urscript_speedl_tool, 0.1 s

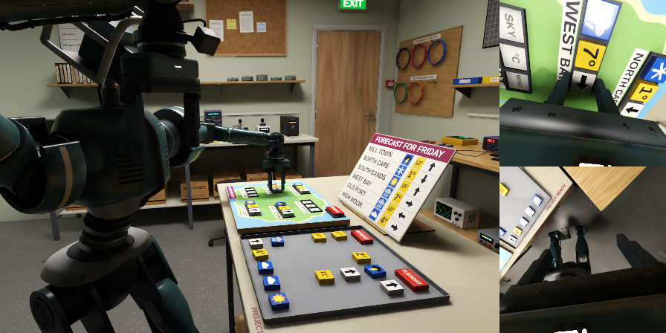R -117 67 455, 0 100 0, -40 0 -92, 110. L 108 392 1332, 1 100 -1, 99 -1 15, 43. Base. Camera 433, 0 22 98, 100 2 0

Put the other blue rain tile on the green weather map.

speedl(in_tool([0.000, 0.000, 0.000, 0.00, 0.00, 0.00]), a=5) # right
rq_move(0) # right
speedl(in_tool([-0.002, -0.001, -0.015, 0.00, 0.00, 0.00]), a=5) # left
rq_move(139) # left
set_base([0.000, 0.000, 0.00])
